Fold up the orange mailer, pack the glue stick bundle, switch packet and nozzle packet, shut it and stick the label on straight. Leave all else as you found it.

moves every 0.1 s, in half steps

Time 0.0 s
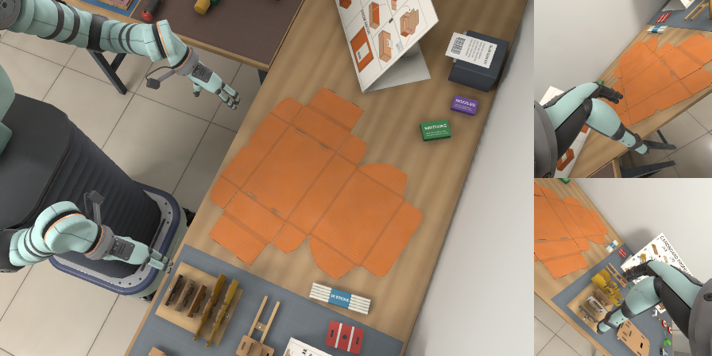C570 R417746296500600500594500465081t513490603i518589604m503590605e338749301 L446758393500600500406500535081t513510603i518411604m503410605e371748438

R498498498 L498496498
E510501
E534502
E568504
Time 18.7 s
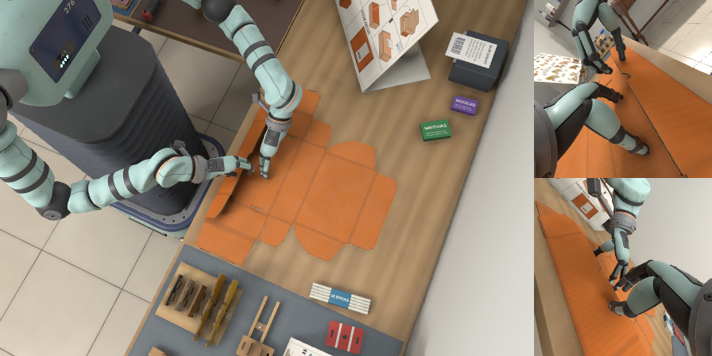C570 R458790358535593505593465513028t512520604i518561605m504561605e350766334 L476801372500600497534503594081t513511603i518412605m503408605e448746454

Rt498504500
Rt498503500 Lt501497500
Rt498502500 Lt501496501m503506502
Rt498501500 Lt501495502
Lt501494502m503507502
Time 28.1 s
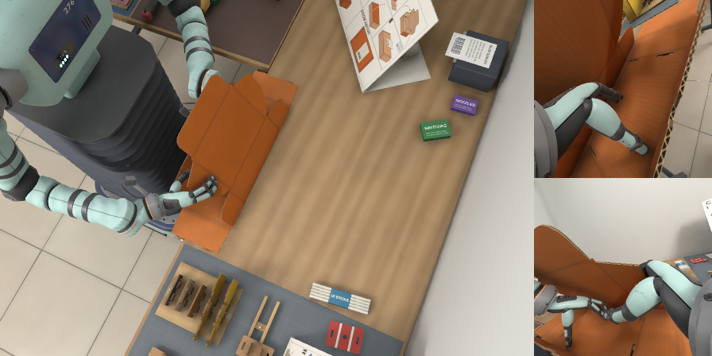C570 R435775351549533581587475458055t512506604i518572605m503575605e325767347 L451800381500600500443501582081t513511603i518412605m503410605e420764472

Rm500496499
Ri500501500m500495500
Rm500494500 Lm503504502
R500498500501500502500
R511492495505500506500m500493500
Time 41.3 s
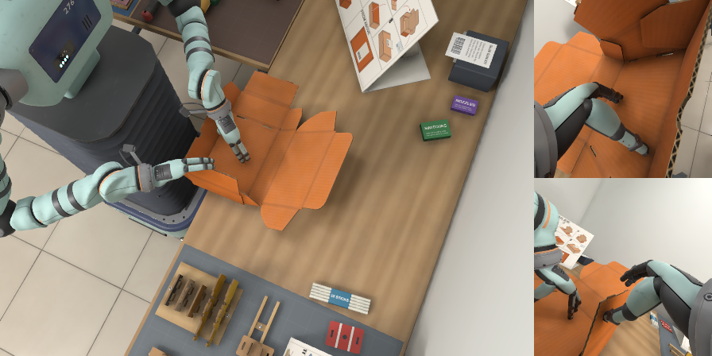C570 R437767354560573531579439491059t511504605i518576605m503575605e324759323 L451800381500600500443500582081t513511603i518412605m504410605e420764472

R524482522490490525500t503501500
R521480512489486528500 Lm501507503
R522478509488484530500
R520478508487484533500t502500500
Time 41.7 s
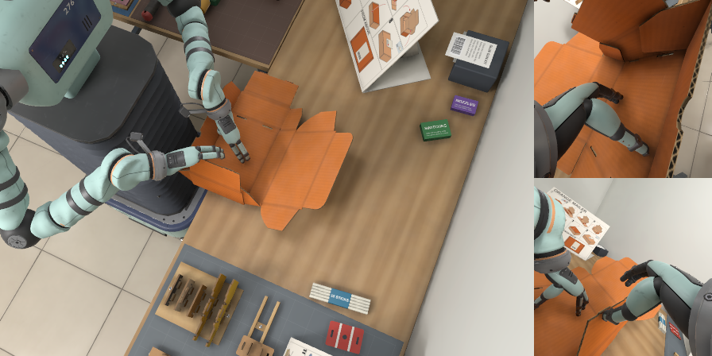C570 R442763359539587529590458505059t513504605i518576605m503575605e341757315 L451800381500600500443501582081t513511603i518412605m504410606e420764472

R519480507488486530500
R516484506491490522500
R509488505493494514500t499499500 Lm501506501
hold
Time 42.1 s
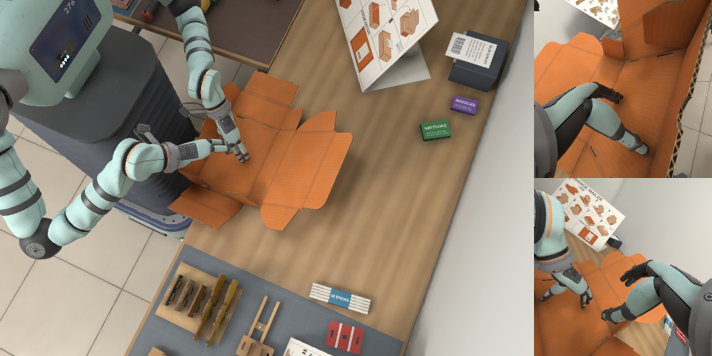C570 R445760360521595524596475515059t514504605i518576605m503575605e356750308 L451800381500600499443501582081t513511603i518412605m504411606e420764472

R500496500499498503500
hold
hold
R501502502498494501500t499502500i500498500m500498500 L500486504t500498501i500503501m501506501
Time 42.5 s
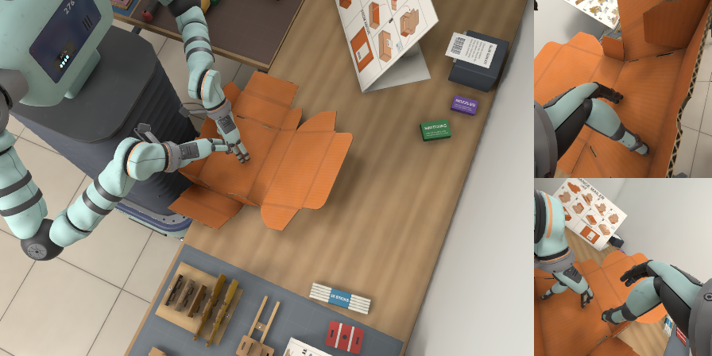C570 R445760360520595524596476516060t513503605i518576605m503575605e357750307 L451800381500600499443501582081t513511603i518412605m503410605e420764472

R502506504495484503500t499504500i500495500m500495500 L505462511502498504500t500492501i500508501m500509500
R503508505488476503500i500495500 L511448523494492505500t500488501i500512500m499509499
R502510508486470504500t500504500i500495500m500495500 L512448539486488507500t500488501i500509500m499509499
R502512510486468504500t500504500i500495500m500496500 L510454553479482508500t500490500m500506500
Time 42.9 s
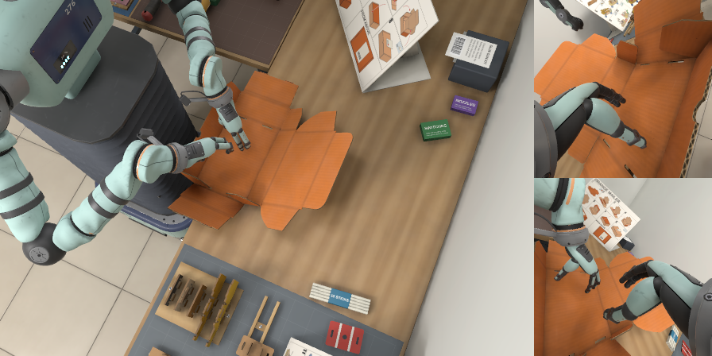C570 R446763360514597520592480534051t513507605i518571605m503571605e360746304 L453791386497600495439502579064t513500606i517424606m503422605e420764476

R502512510485468505500t500504500 L510460559473478508500t500494499m500505500
R502512510485466505500m500499500 L510464559470478507500t500498500i500503500m500504500
R502514510486466507500t501514498i500491499m500495499 L509468560472478507500t500498500
R503520507486468507500t500502500i500498500m500499500 L508474563472480507500
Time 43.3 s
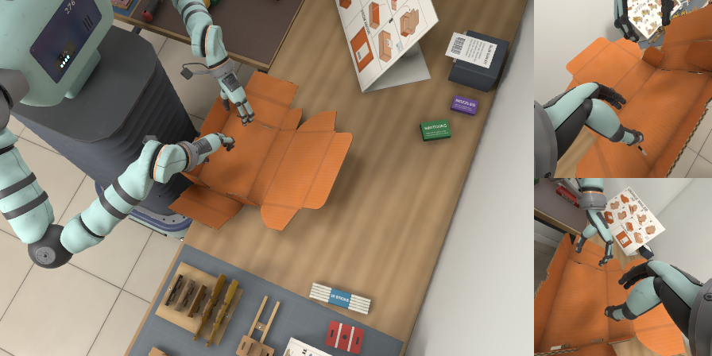C570 R446767362506599511581489558042t513512604i518566605m503568605e368740302 L455783398494596473427514567056t513495605i517426606m503427605e412763491

R503526507486468504500t500499500i500502500 L507480565470482507500t500492500i500502500m500502500
R502536508486470504500 L506490568468484507500t500500499i500500499m500501500
R502550510488474503500i500503500 L503500572466486503500t500494500i500504500m500503500
R502570508493482503500 L500506575465488501500t500503500i501500500m500499500
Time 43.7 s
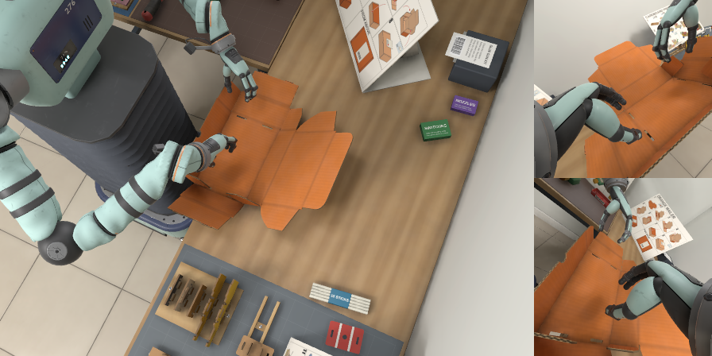C570 R447775364501600502566498575043t513512604i518567605m503567605e373739303 L457781412493587451419524553050t513491605i517428605m503429605e401756507

R500588504496492502500 L499510573465488501500t500502500m500499500
R500592504 L498514565470490501500i500499500
R500586504e484540536 L489518552476492500500i500499500
R498566501 L476526529487494500500
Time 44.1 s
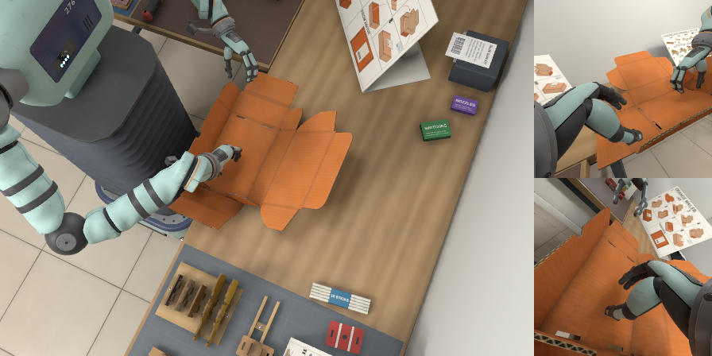C570 R448795365499600500563500578043t513511604i518567605m503567605e371747310 L456783425497574432415533541052t513493605i518428606m503428605e395745522

R497544499 L469534506
R497520499 L480534481
R497508499 L500526462
L527506458
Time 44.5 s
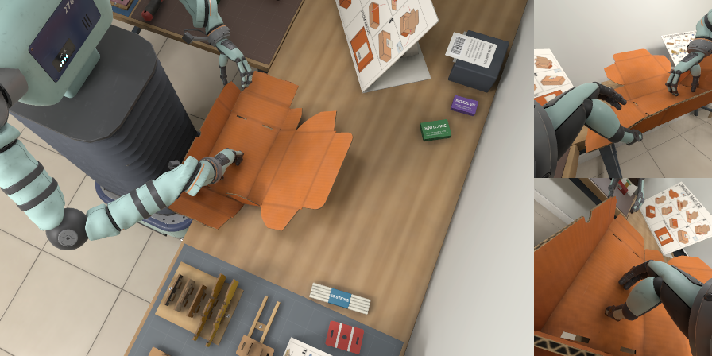C570 R448800365500600500563500577043t512511604i517567605m503567605e371749313 L453790422498572431414534539053t513493605i518428606m503428605e392749518

L545488459500500500500
Rm500501501 L546482447
Rt501501500i500501501 L538484431501500502500
L516492422503500507500
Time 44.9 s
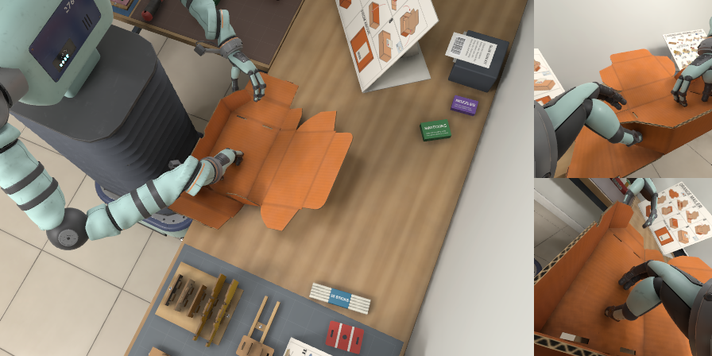C570 R448800365500600500563500577043t512510604i518566605m503566605e371749313 L462788410497572431414534539054t512495604i518428606m503428605e399757507

Rt501502500i500502501m500502501 L491500420506500513500t501498500
L465512430510498522500
Rt501503500 L448522447513498527500t502498500
Ri500503500m500503500 L447524468511500523500
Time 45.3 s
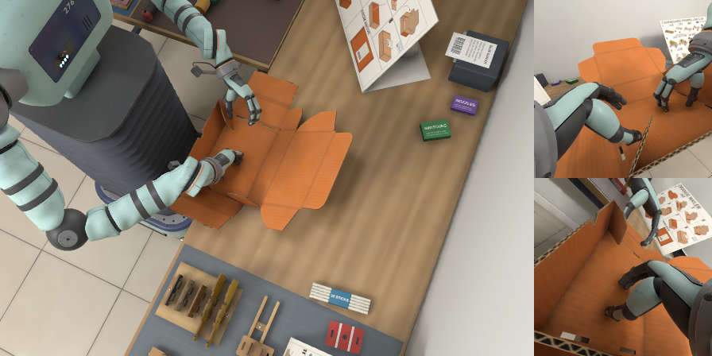C570 R448800365500600501563499577043t513511604i518567606m503567605e370749312 L455791395486575436410517540052t512492604i518428606m503428605e394765490

Rm500503501 L455522488508500516500
L472512498504500509500t501501500
hold
Rt500502501 Lt501503501
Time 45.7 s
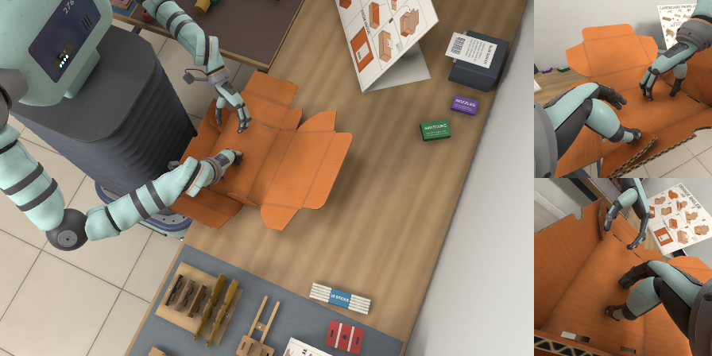C570 R448800365500600500563499577043t513511604i518567605m504567605e370749312 L449795394480576439409509541050t513491604i518428606m503428605e391766488

hold
L503496501t501504500
L518486509497500493500
L535472519492500484500t500504500
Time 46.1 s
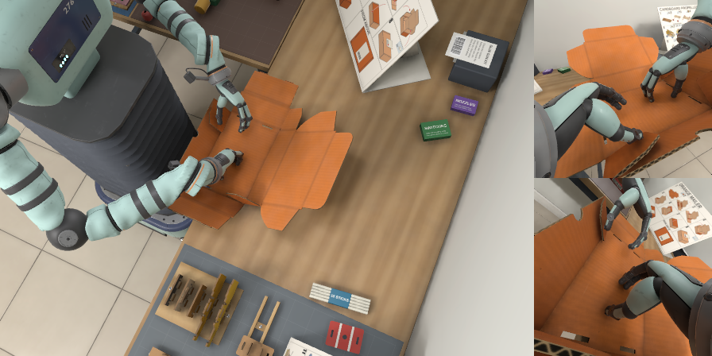C570 R448800365500600500563500577044t513511605i518568605m504567605e371749312 L451793395481576438409511541052t514493605i518428606m503428605e392766489

L546462536490500478500t499503500
Rt500502500 L549458552489500477500
L543464557490500483500t499499500
Ri501500500 L536476552492500493500
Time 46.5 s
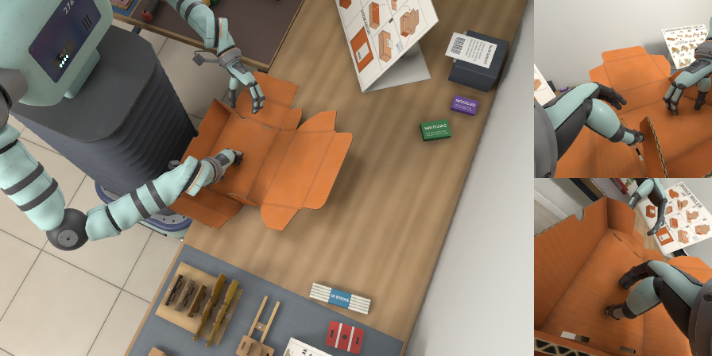C570 R448800365500600500563500577044t513511605i518568605m504567605e371749312 L461785404493573432412528540055t513495605i518428606m503428605e398761500

L540488532496500511500
Rt500502499 L546496513501498526500
L551498505503498534500
L554498501504500536500
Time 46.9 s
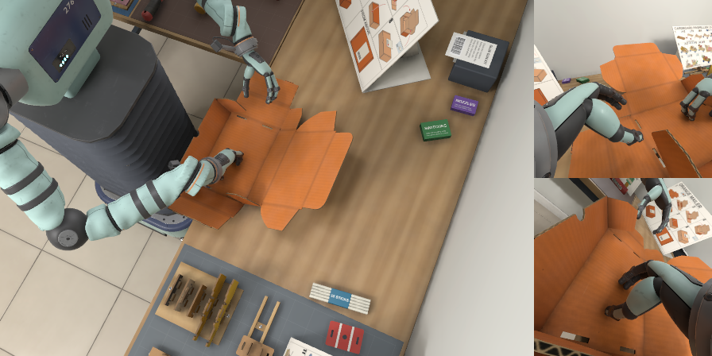C570 R448800365500600500563500577044t513511604i518568605m504567605e371749312 L470784409482571432409514539054t513494605i518428606m503428605e411756505

L554500501505500538500
Ri499500500 L555500503505500538500
L553498504504500536500
Rm499503501 L552498502504498536500
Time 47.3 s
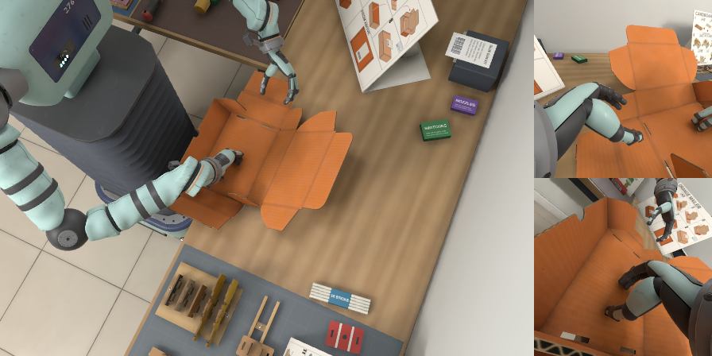C570 R448800365500600500563499577044t513511604i518568605m504567605e370749312 L482785409462564434409486539054t513494605i518428606m503428605e429749503

L554500501505498538500
L553502499506500535500
Rt501503500i499499500 L545510496504500527500
Rm500504501 L536520492503498521500
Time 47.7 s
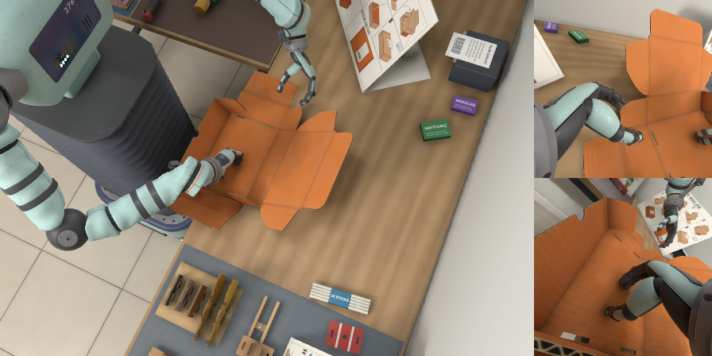C570 R448800365500600500563499578044t512511604i518568605m503567605e370749312 L492786409447554435416462538054t513494605i518428606m503428605e441744496

L516532483502498513500
Rt501504500 L497536479
L476522483
Ri500499500 L457504489
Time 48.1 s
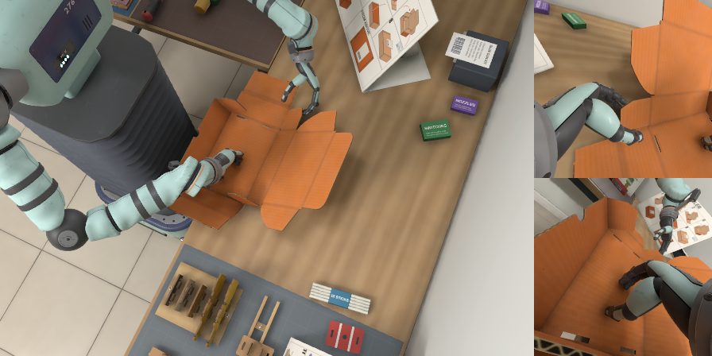C570 R448800365500600500563499578044t513511604i518568605m503567605e370749312 L492792405444551435418457537054t513494605i518428606m503428605e442746490

L444480498
Rm500504501 L434462500e471498547
Rt501504501 L427462486501502497500e473502533
L428470465500504496500i500502500
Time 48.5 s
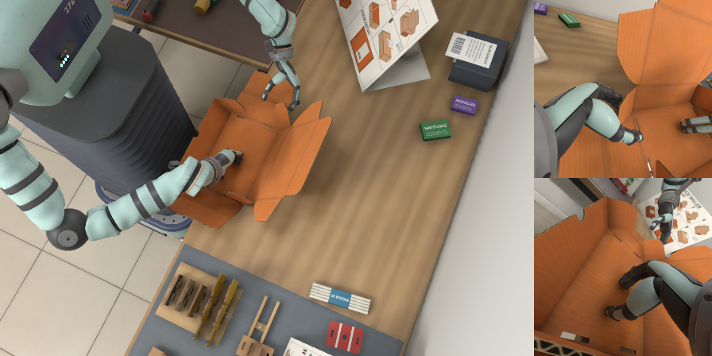C570 R448800365500600500563500577044t513511604i518568605m503567605e370749312 L479787404445553435417458537054t513494605i518426605m503428605e437747498

L442486452502504486500
Rt501504500m500504501 L460498448504506476500i500503500
Ri500499500 L473508448505508469500
L484516452506508466500
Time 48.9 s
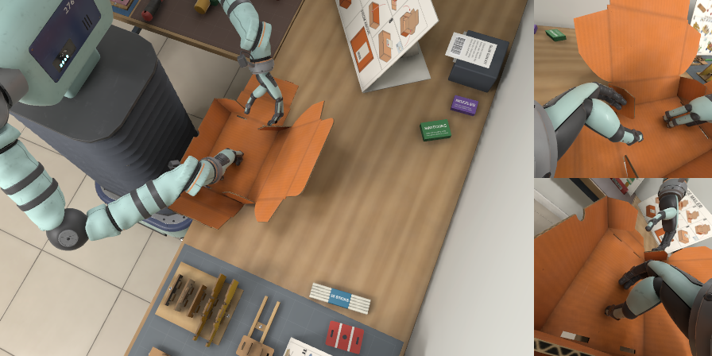C570 R448800365500600500563500577044t513511605i518568605m504568605e371749312 L469786394452563439412472539053t513494605i518429605m503428605e434751494

L494524454508506465500
L500530458508504465500
Ri500498500 L505530464506502471500
L509528473505500478500i500499500
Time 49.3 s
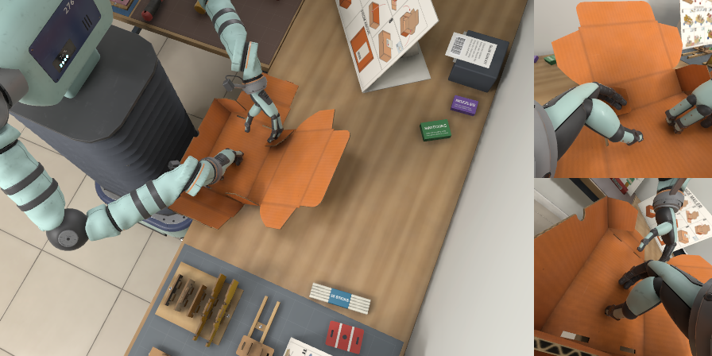C570 R448800365500600500563500577044t513511605i518568605m504568605e371749312 L470793385468577444409492541053t513494605i518429605m503428605e430757486

L507518486503500488500
L502506495500500496500
hold
hold
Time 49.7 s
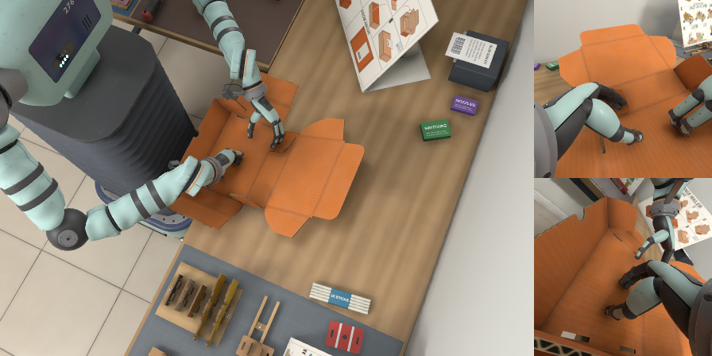C570 R448800365500600500563500577043t513511605i518567605m504568605e371749312 L471796383472579445409497541053t513494605i518429605m503429605e429758483

Rt501503499 L502490508499500507500t500499500i500502500m500502500
Rm499503501 L506478517497498517500t500493500i500504500m500505500
L509464529495498527500t500497500
Rt500503500 L513458536493498532500t500497500i500505500m500505500
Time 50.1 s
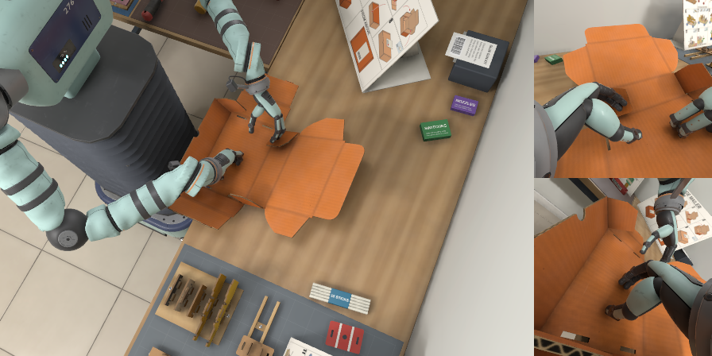C570 R448800365500600500563500577043t513512604i518567605m504568605e370749312 L471792385466575443409489540047t513491605i518431605m503432605e432755487

L519460540492496535500t500497500i500504500
L527464543492496535500
L536472543491494533500t500496500
Rt500502500 L543478539490492531500i500503500m500501500
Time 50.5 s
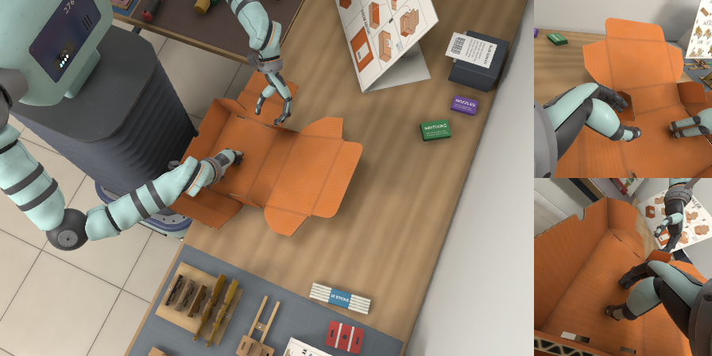C570 R448800365500600500563500577043t513512604i518567605m503568605e370749312 L477784395449559437414467538039t513488605i518435605m504436605e439747494

L538482524483492526500t500490499i500507499m500504500
Ri500499501m500503502 L530486508475490518500t500499500i501500500m500499500e490514494
Ri500500501 L523486498471486514500i500498500m500499500
L518488491470486512500
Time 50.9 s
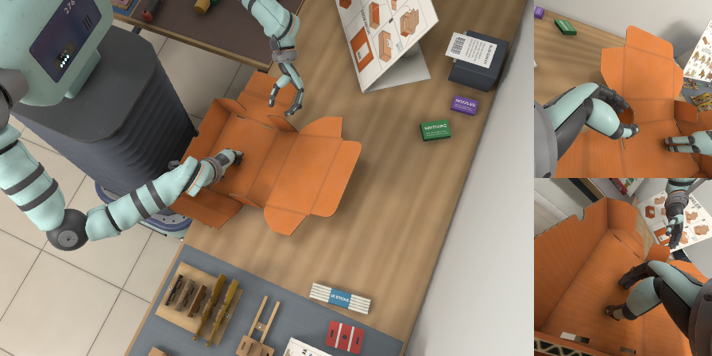C570 R448800365501600501563499577042t513512604i518566606m503567605e370749312 L484780398447539425417460538034t513484605i518438605m503436605e438748494

R497508499 L516490488469486510500
Ri500501500 L513490485470486507500
Rt500500501 L503494479478488506500
Rm500504501 L492498473486492504500
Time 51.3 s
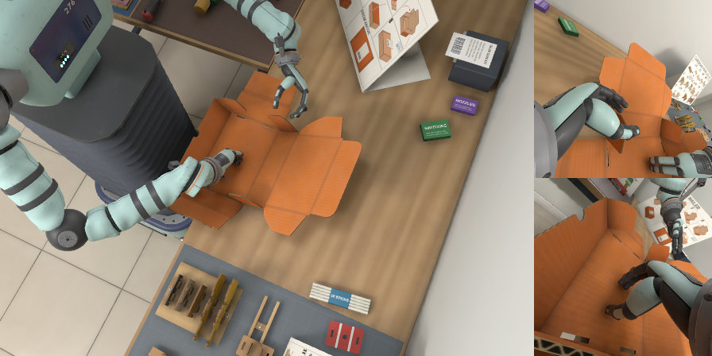C570 R448800365501600501563499577041t513513604i518566606m503567606e370749312 L487777394452519414416462538037t513485605i518436605m503436605e433754489

L479504475
Rt500499500i500502499 L469508481
L462504498
Rt500498500 L458498513498500501500
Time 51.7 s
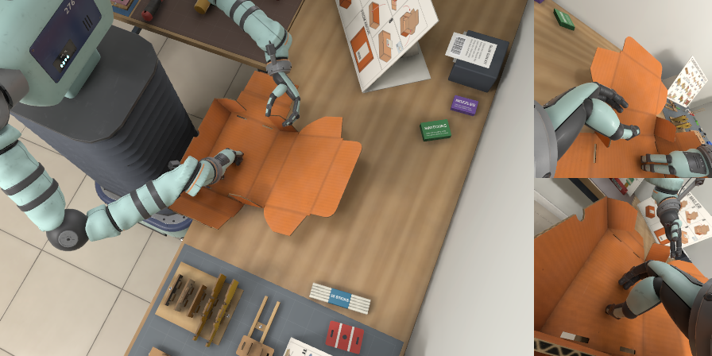C570 R448800365500600500563500577042t513513605i518567605m504567605e370749312 L481779391454517413415462538037t513485605i518436605m504436605e429756489

Ri501500500 L454498520
Rt500498500i500499500 L452502521
Rm499504501 L452508521
Rt500497500 L454514520
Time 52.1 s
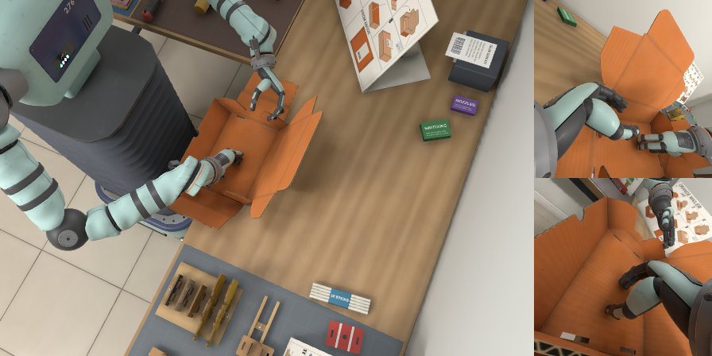C570 R448800365500600500563500577042t513513604i518567605m503567605e370749312 L471779395454516413415463538036t513485605i518436605m505437605e422757496

L459520517
L467522514m498497501
Rt500496500 L480514509m498495501
Lm498494501
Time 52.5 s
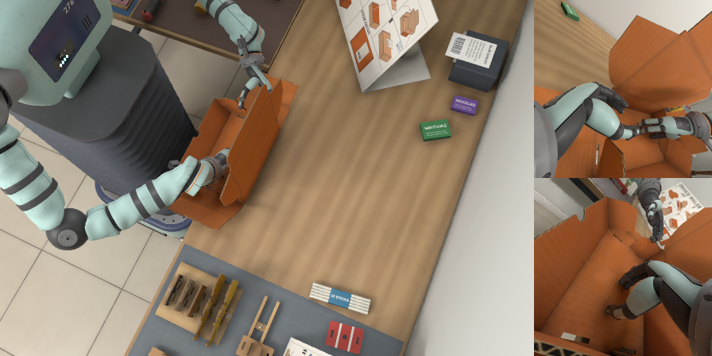C570 R448800365500600500563500577042t512513604i518567605m503567605e371749312 L464782398454516413415464538036t513485605i518436605m505438605e415758499

Rm501504500 Lm497494501
Rm501505501 L500506500
Rt501495501
R499504498t501493501i500502501m500506501 Lm496494501
R499486498t501492501i500503501 Lm496493501
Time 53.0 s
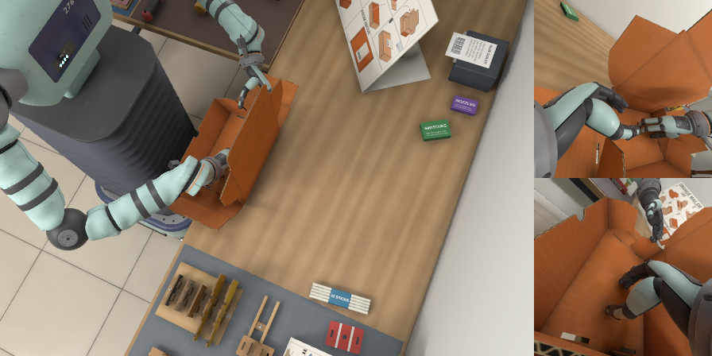C570 R448800365500600500563500577046t513510605i518568605m504570605e371749312 L464782398454516413415464538036t513485605i518436605m505438605e415758499

R497460499i500502500m500506501
R498428501t500499500m500501500 Lm495493500
R497412504t500503499m500497499 Lm495492500
R485426514502500499500m500496499
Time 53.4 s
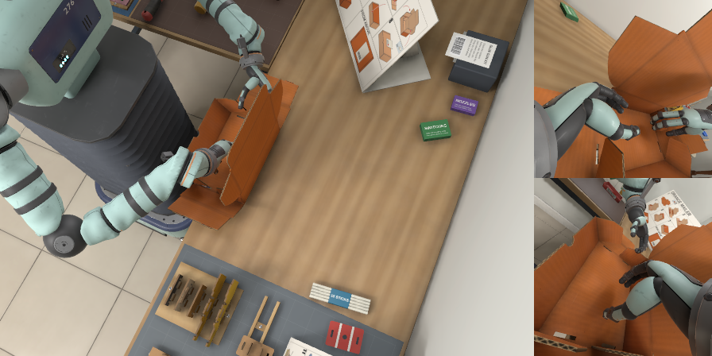C570 R447785365501600500564500577050t513508605i518569605m504572605e372744308 L464782398454516413415464538036t513485605i518436605m504438605e415758499

R469448528 Lm495491501
R451472546504500498500
R435490560507500497500t499500500e464530513 Lm495490501
R429498565507498497500e455538521
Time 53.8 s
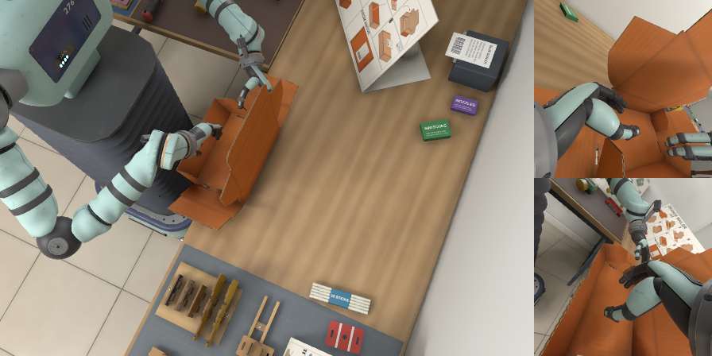C570 R435780376503600503563495577048t513509604i518570605m504570605e368746307 L464782398454516413415464538036t513485605i518436605m504438605e415758499

R429500565506498495500e457538525 Lm494490500
R433502563506500495500
R439506558505500497500 Lm494490500
R459524539504500498500
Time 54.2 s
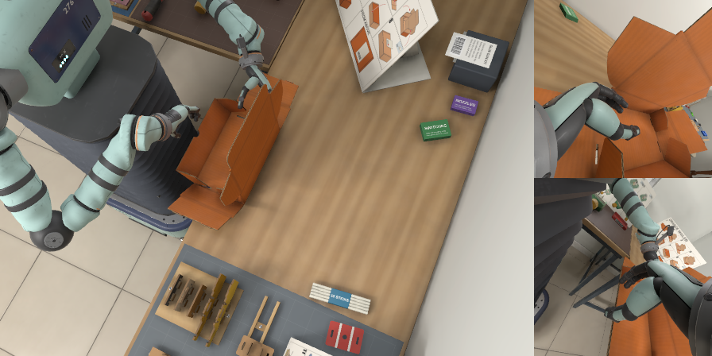C570 R421782389506600507563490577048t513509604i518570605m504570605e359754313 L464781398454516413415465538037t513485605i518436605m503437605e415758499

R479542521
R498544505 Lm495490501
R513536494 L500510500501500502500
R531518485 L499512503497500493500
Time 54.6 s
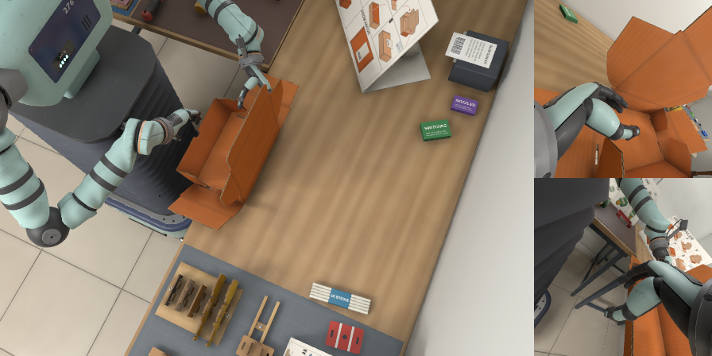C570 R421791390506599508563490577048t513509604i518570605m504570605e354757316 L464782398454516413414467539037t513486605i518436605m503436605e415758499

R542500482 L495516504492500484500
R543492479 L493518503490500478500
R538492482 L493518503489500477500
R523494489500500500500 L493516503488500475500
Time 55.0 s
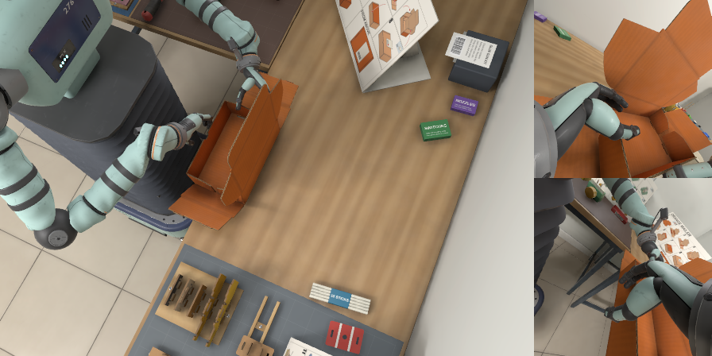C570 R430790386507599508563490577048t513509604i518570605m504570605e361754314 L462783399458517411409488541039t513486605i518436605m503433606e407762495

L493516503488500475500
L493514503489500477500m496496500
R498496501m499500501 L493514503490500478500
R485494505 L496510502494500487500m497500500
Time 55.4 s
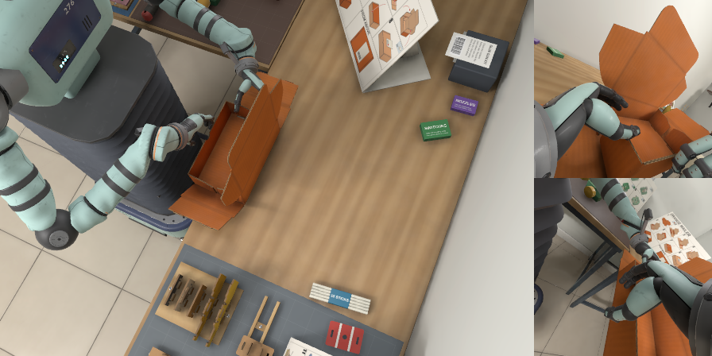C570 R430789386507599508563490577048t513509604i518570605m503570605e361754314 L461785399461517409409509541040t514486605i518436605m502429606e398766488

R469490506 Lm497502500
R464488486504500498500 L499504503t498500499m498503499
R464490457505498496500m500500499e445484464 Lm498503499
R462492429506498495500 Lt497501499m499504499
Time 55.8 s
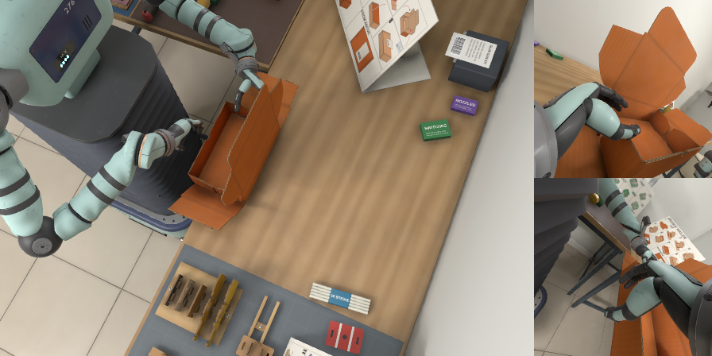C570 R422788380509599510562486577048t513509604i518570605m503570605e353752310 L461785399461517409409510541038t515485604i518436605m502431605e398766487

R460494415508498494500 Lt497500500i500501500m499500500
R461494408508498494500 Lt498495500i500504500m501502500
R461492408508498494500 Lt499490499i500507499m501503500
R461492408509496496500e439420447 Lt499489498i500507499m501505499
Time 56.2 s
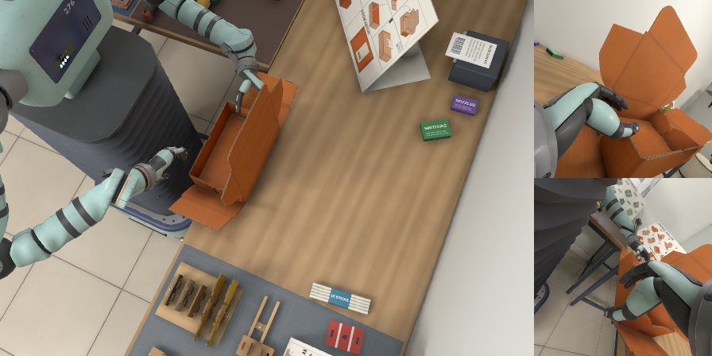C570 R414786360513598517560479577048t513509604i518570605m503570605e338738296 L461786399461517409409509541030t515480604i518441605m504432605e398766487

R461494408509496496500e445422460 Lt499494499i500503499
R462494407506498495500e444428471 Lt499500500i500499500
R462494407506498495500e442442485 Lt498504501i500496501m499503500
R461494408508498494500 Lt498506501
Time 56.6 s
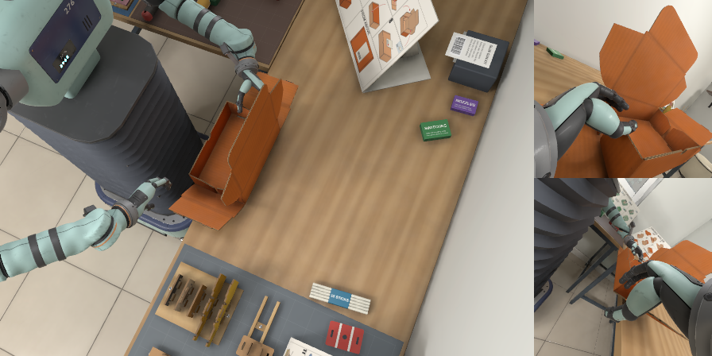C570 R405785340517596523557472577048t513509604i518570605m503570605e325723289 L461786399461517409409509541027t514477604i518440605m504434605e398766487

R463492409508498494500 L498500501500500500500i500497500
R479494419506498495500 L500500500497500495500t499505500i500498500
R501496433505500496500 L504500498495500489500i500498500m499501500
R537498447504500498500 L503498496494500487500t498504500
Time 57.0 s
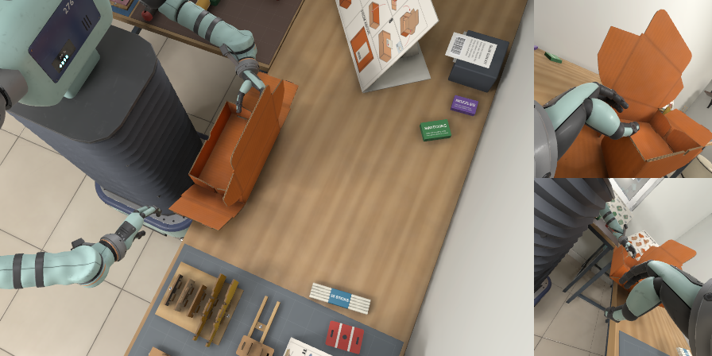C570 R403784323520594527556466576048t513509604i518570605m503570605e318720290 L462786398462517409410515540032t516481604i518438605m504436605e397767485

R565498460 L503498496494500487500
R566496471 Li500499500
R552496480
R529496491
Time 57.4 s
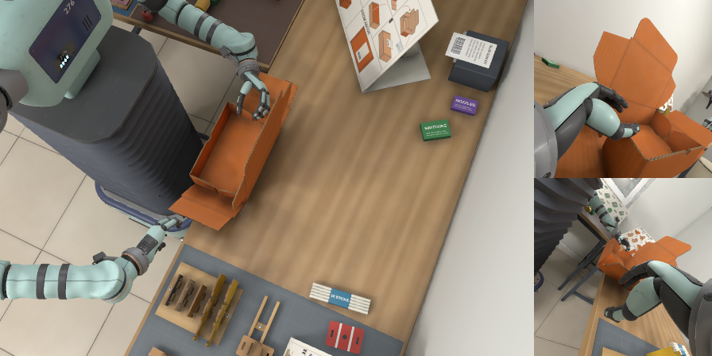C570 R416784317520594528555466576048t513509604i518570605m503570605e329725289 L462785398463517409410519540034t515482604i518437605m504436605e397767483

hold
hold
Lt497502500
R503498501
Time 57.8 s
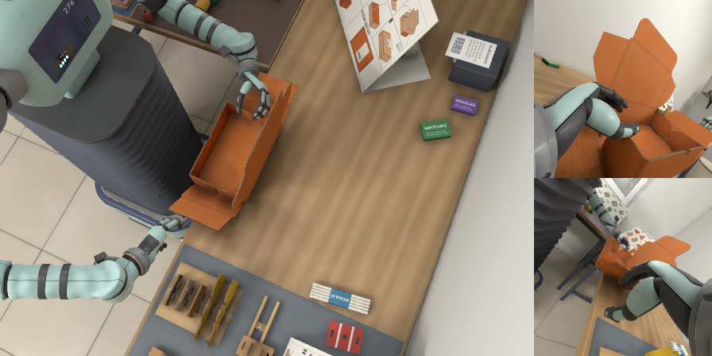C570 R416784317520594528555466576048t513509604i518570605m503570605e329726289 L462785398463517409410519540034t515482604i518437605m504435605e397767483

R519500502
R534498506
R535484517496500502500
R529470528493500503500
